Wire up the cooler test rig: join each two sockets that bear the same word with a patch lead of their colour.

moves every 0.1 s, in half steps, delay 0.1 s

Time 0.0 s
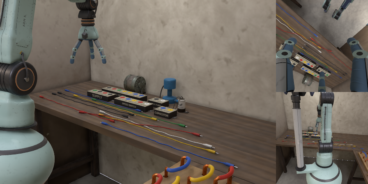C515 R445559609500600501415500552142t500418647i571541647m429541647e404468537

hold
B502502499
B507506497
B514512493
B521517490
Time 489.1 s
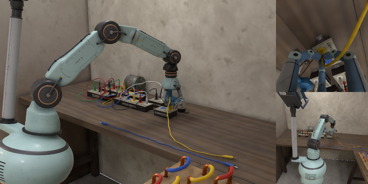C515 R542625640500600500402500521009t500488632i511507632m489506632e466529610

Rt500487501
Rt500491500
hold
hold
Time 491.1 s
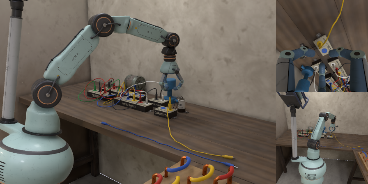C515 R539603637501600500402501521039t500472632i524514632m476514632e459521606

R491486493
hold
hold
hold
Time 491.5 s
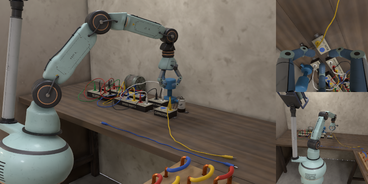C515 R537599635501600500402501521039t500472632i524514632m476514632e457518605

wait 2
B500498500
B500492500
B500483500
R503500496500500502500 B500476500
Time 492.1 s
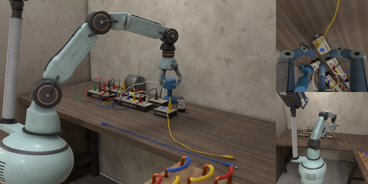C515 R538599635501600500402501521039t500472632i524514632m476514632e458518604

B501473501
B501474501
B500479500
B500487500
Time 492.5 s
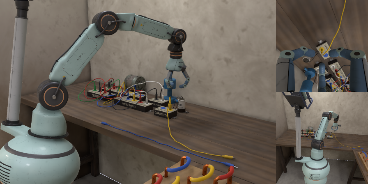C515 R546599627500600500402500521039t500472632i524514632m476514632e467519597

hold
R497500504
hold
hold
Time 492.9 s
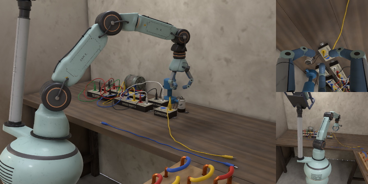C515 R549599625500600500402500521039t500472632i524514632m476514632e469519595

hold
hold
R509502475500504500500t500503500i498499500m501499500
R519504448500510500500t500506500i496498500m504497500
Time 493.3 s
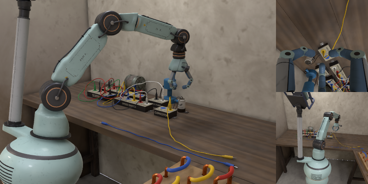C515 R549599625500600500402500521039t500472632i524514632m476514632e469519595

R528508425500520498500
R532514416500530498500t500499500i500500501m500499500
R533518410500540498500t500501499i497498498m503498498
R535520406500546498500t500501500i499499500m502499500
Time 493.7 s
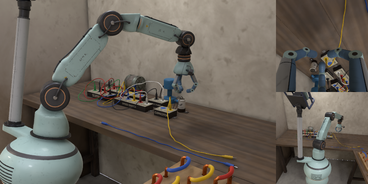C515 R554601611500600500406500535031t500477632i521512632m479512632e472519590

R535520406498550498500t500502499i496497498m505498498
R535520408499552496500t500505497i491495496m509495496
R535520408501554496500t500501500i498499500m501499500
R535520406501558496500t500499502i503502503m497502503
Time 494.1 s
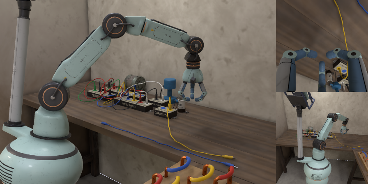C515 R562605590502600500425502567022t500479631i516509630m484509630e477521583

R537520404501560496500i505503503m495503503
R535520408501558496500
R535520406501558496500
R535520408501556494500
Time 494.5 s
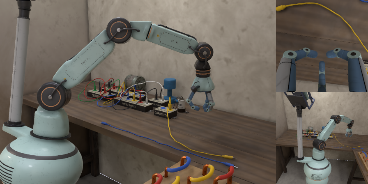C515 R570609570505600500462502592027t500478633i519511633m482511632e483526574

R535520408501554494500
R535520406501552496500
R535520406501548496500
R535522408501544494500
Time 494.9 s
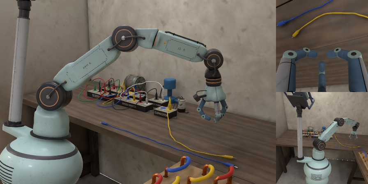C515 R578614549507600499502501600028t500478633i519511633m481511632e490533565

R532524416501538496500
R526528429501530496500
R521532448498518498500
R512528469498506498500
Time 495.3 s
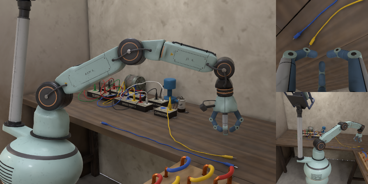C515 R585619531509600497531500595028t500478633i519511633m481511632e496545554

R506518487
hold
R500500500500500500500
R500500500
